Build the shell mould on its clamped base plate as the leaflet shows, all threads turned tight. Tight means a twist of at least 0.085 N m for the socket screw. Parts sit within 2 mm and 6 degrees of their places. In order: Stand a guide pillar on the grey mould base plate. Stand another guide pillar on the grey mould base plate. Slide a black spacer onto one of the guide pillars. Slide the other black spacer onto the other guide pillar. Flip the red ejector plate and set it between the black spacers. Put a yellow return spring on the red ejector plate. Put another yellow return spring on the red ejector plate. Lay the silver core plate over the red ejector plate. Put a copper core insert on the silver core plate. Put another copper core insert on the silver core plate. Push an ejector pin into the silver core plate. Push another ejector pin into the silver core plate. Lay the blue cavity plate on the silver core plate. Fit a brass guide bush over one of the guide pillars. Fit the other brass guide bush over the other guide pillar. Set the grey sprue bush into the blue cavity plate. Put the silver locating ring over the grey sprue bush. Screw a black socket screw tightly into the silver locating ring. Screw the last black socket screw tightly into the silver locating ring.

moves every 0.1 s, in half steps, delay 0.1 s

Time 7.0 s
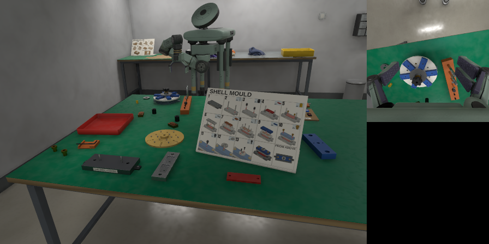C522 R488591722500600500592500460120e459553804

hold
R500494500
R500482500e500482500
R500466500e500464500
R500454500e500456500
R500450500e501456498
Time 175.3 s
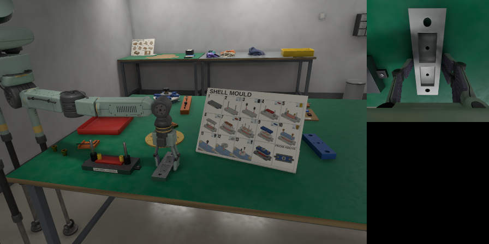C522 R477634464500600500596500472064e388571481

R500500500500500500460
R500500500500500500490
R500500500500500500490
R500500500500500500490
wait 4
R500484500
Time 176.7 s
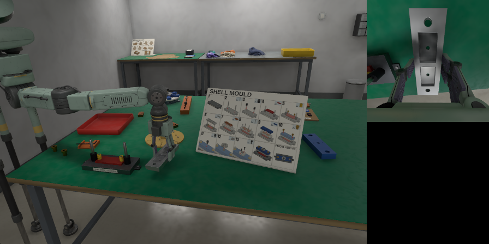C522 R472620464500600500591500459057e384565475

R414408495502580501500
R405416499502590501500
R401438506502592501500
R398460513502592501500e412480439
R399478519504586502500
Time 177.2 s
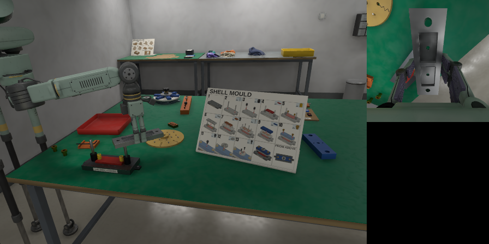C522 R448600464501600499536499407057e361553453

R402488522504578502500
R411494523501560503500
R422496519501542503500
R437498516502526501500
R450498514502514501500
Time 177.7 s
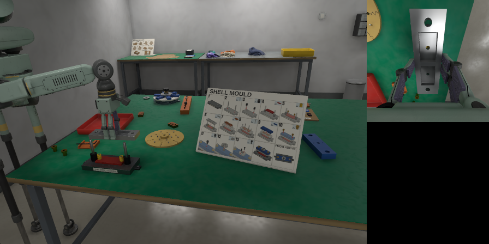C522 R425598470501600500480500402057e340550442

R460498511
R474498506
R487498502
hold
hold
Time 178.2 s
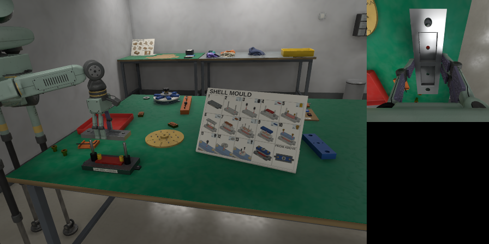C522 R417598471500600500476500403057e333549440

hold
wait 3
R499512502
R496528503502500501500
R497528501
R500518500
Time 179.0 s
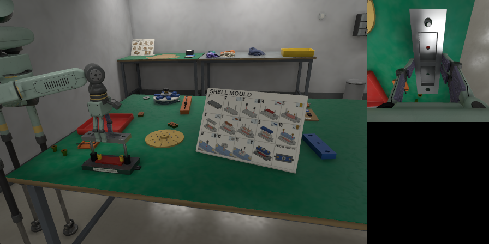C522 R417602472500600501476501403057e333551440

R500508500
hold
hold
hold
R499508502
R499522502
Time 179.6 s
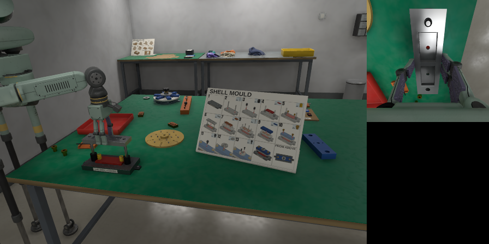C522 R417605472500600501476501403057e333552439

R500540500
R501548498
R498548499
R500542500
R500528500
